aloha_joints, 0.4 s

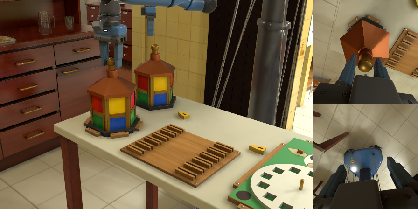R joints -17 7 107 0 -114 17, 449 -105 205, 0 0 -100, 0 -100 0, 94. L joints 29 43 52 0 -95 -151, 599 508 218, 0 0 -100, -85 53 0, 41. Torso joints 830. Base. Camera 519 1627 526, -6 -92 -38, -100 6 1
[0.512, 0.755, 0.912, 0.000, -1.666, -2.640, 0.44, -0.292, 0.121, 1.876, 0.000, -1.997, 0.292, 1.00, 0.830, 0.000, 0.000, 0.000]

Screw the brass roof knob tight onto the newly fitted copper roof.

[0.512, 0.759, 0.907, -0.001, -1.665, -1.768, 0.44, -0.292, 0.121, 1.876, 0.000, -1.997, 0.292, 1.00, 0.830, 0.000, 0.000, 0.000]
